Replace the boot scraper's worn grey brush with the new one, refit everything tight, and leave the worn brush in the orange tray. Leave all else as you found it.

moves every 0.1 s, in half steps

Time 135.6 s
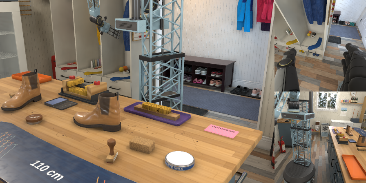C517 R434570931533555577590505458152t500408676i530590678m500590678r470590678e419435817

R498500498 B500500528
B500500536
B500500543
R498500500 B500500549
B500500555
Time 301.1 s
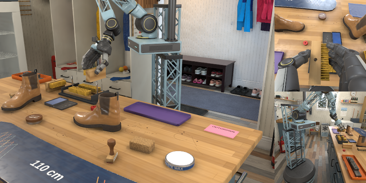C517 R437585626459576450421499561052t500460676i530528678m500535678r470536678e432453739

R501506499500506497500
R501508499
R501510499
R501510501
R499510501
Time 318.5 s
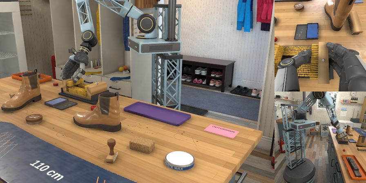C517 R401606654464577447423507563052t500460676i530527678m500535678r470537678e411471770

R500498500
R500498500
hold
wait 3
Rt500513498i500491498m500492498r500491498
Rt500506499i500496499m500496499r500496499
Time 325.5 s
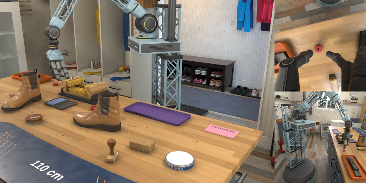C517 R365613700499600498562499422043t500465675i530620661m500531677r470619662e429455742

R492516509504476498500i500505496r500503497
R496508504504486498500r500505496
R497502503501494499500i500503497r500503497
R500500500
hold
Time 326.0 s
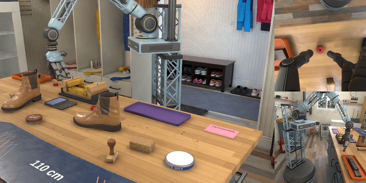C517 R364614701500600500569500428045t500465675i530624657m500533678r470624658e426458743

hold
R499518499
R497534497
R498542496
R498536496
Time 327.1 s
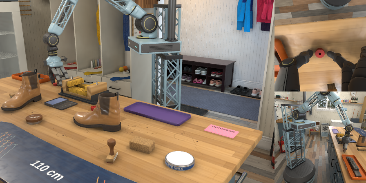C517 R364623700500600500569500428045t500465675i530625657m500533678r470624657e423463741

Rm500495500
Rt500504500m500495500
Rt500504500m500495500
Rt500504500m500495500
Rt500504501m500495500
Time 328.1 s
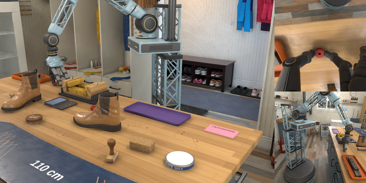C517 R364623700500600500569500428026t500472675i530622659m500522678r470622659e423463741

R500496500i500492506m500480492r500492506
R501478499500498500500t500514496i500492506r500492506
R505456494500492500500i500492505r500492506
R516440482500472500500i500492505r500492505
R530436467500452500500i500492505r500492505
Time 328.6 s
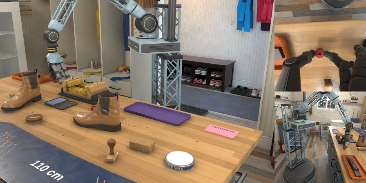C517 R364617699500600500572500431025t500473675i530610668m500521677r470611668e426458743

R546438452500432500500i500492505r500492505
R555438442500418500500i500492505r500492505
R562444432500410500500i500491504r500493504
R566454427499410499500e521480500
R569464424499410499500i500495502
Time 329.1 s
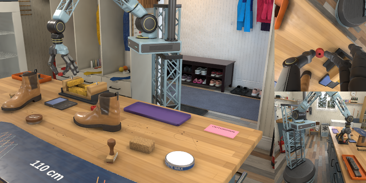C517 R379601683500600500600500501025t500473675i530596675m500521677r470599675e433450745

R570466426499410499500
R570468426500412500500
R570468426500414500500
R567470429499418499500
R558474439499428499500e490508499
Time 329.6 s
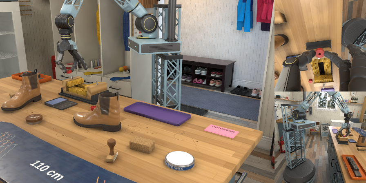C517 R398592663499600500570500572025t500473675i530595676m500521677r470598675e435449743

R540480456499446499500e479516508
R527488470499464499500e474520514
R513494485499482499500e481516512
Re490506505
hold
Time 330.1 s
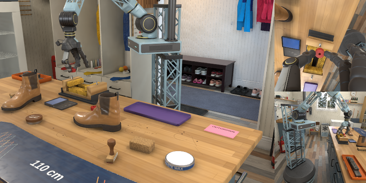C517 R404589656500600500545500589025t500473675i530595676m500521677r470598675e431452745

hold
hold
hold
hold
R499500501
hold
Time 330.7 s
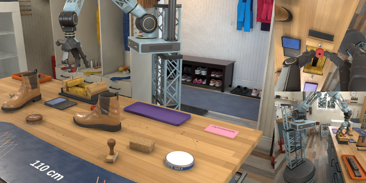C517 R404589656500600500546500589025t500473675i530595676m500521677r470598675e431452745

hold
hold
R499502501
R497504503
R494508503
R493508505
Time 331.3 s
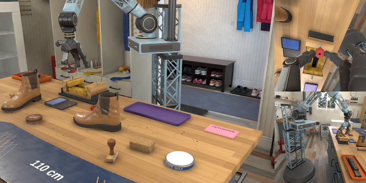C517 R403591657500600500546500589025t500473675i530595676m500521677r470598675e430452746

R493508505
R493506505
R493508505
R494508503
R497508503
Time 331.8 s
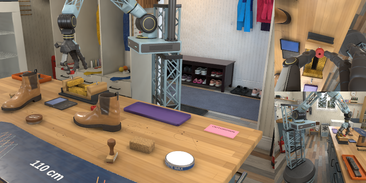C517 R401593658500600500546500589025t500473675i530595676m500521677r470598675e429454746

R499508501
R500510500
R500512500
R501512501
R501510501
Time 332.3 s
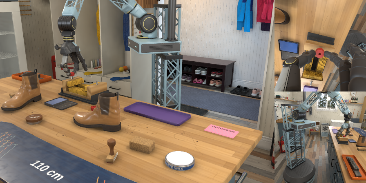C517 R401596658500600500546500589025t500473675i530595676m500521677r470598675e428455745

R500510500
R500512500
R499512501
R499510501
R500510500t500514495m500481493r500499500
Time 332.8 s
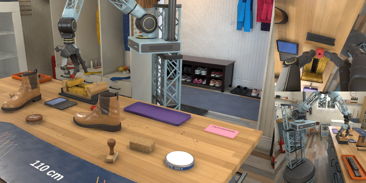C517 R401599658500600500546500589025t500473675i530595676m500521677r470598675e427456744

R500510500
R500508500
R500500500r500497501
R499500501
hold
hold
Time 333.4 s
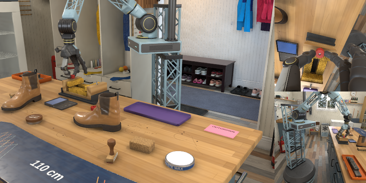C517 R401599658500600500546500589025t500473675i530595676m500522677r470595676e427457744

hold
hold
R500500503500528500500
R500500503501558501500
R501502501501580501500
R501502501500592500500
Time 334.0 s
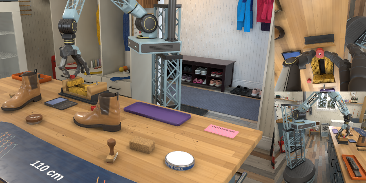C517 R402599658500600500578500562025t500473675i530595676m500522677r470595676e430454740

R500502503500602500500
R501502501501604499500
R501502501503606500500
R500502503503606500500
R501502501501606501500
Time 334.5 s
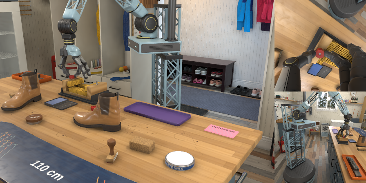C517 R402599658500600500596500474025t500474675i530595676m500522677r470595676e439450732

R501502501501604501500
R500502503501604501500
R500504500500606500500e542492460
R500504503500606500500
R501502501503608500500
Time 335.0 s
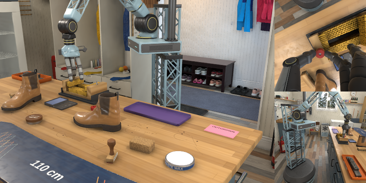C517 R402599657500600499535499406025t500474675i530595676m500522677r470595676e449447723

R500504500503610500500
R500504500503610500500
R500504503501610501500
R499504501501610501500
R499504501503610500500
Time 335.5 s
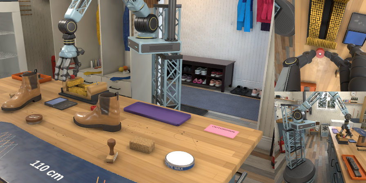C517 R401599657500600499450499414025t500474675i530595676m500522677r470595676e459447713

R499504501503610500500
R500504503503608500500
R500504503501606501500e540510458
R500506503501604501500
R500504503503604500500
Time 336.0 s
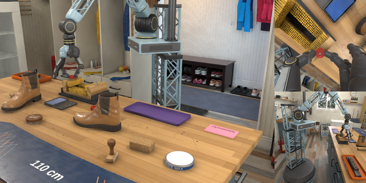C517 R401599657499600500400499501025t500474675i530595676m500522677r470595676e469448704

R500504503501606499500
R500506503501606499500
R500506503501606501500
R500506503503604500500e542522457
R502504504503604500500
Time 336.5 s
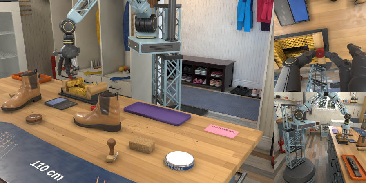C517 R401599657500600500442500581025t500474675i530595676m500522677r470595676e478452695

R500506503503602500500
R502506504501600501500
R502506504501600501500
R502506504501602501500
R500506503501602501500
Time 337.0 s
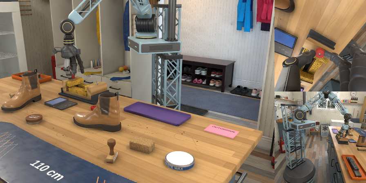C517 R401599657500600500529500596025t500473675i530595676m500521677r470595676e487458686

R500506503501600501500e535536461
R501506501501598499500
R501506501501598499500
R500506503501592501500
R500506503501580501500
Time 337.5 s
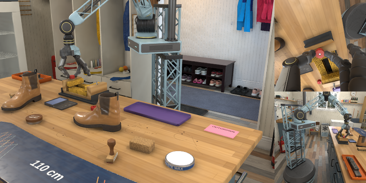C517 R402599657500600500591500542025t500473675i530595676m500522677r470595676e495465678

R500506503501558501500e519528476
R499506501501528499500
R499506501500508500500
hold
R500506503500500500500
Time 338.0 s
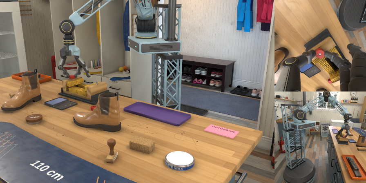C517 R402599657500600500597500524025t500474675i530595676m500522677r470595676e498468675

R500500500
hold
hold
hold
R500500500
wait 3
R500504503500496500500t500509497m500486496
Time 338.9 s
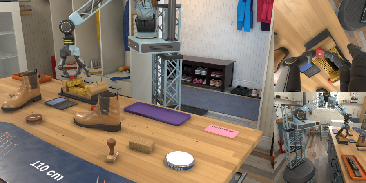C517 R402599657500600500597500524025t500474675i530595676m500522677r470595676e498468675

R500506503500492500500t500503499m500496499
R500506503500490500500t500499500m500501500
R500506503500488500500
R500504503500480500500t500499500m500501500
R500502500500468500500t500499500
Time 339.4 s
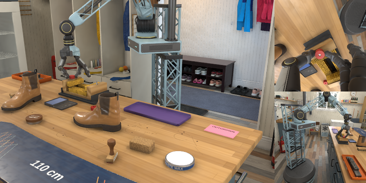C517 R401599658500600500594500534029t500472675i530595676m500524678r470595676e497468676

R500500500499442499500t500497500m500503500
R500500500499420499500t500496500m500504500
R500498500499408499500t500496500m500503500
R501498501499404499500t500498500i500507497m500503500r500507497e474472528
R500498500497402500500i500514493r500515492
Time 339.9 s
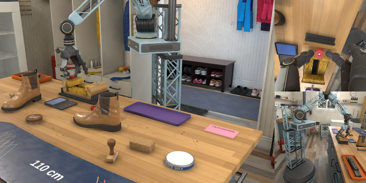C517 R402600658500600500542500591038t500467675i530598675m500528678r470598675e490461682

R500500500497402500500t500500501i500517491m500502500r500517490
R500498500500402500500i500516490r500516490
R501498501500400500500i500515489m500501500r500514490
R501500499499398499500i500511491r500511491
R499498501499398499500i500508494r500508494
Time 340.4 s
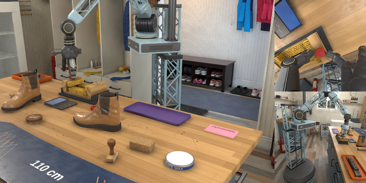C517 R402600658500600501454499589039t500467676i530621660m500530678r470621660e482454691

R499498501499398499500e468480533
R500498500499400499500i500502498
R501500501499400499500
R500500500499398499500
R501498501499396499500
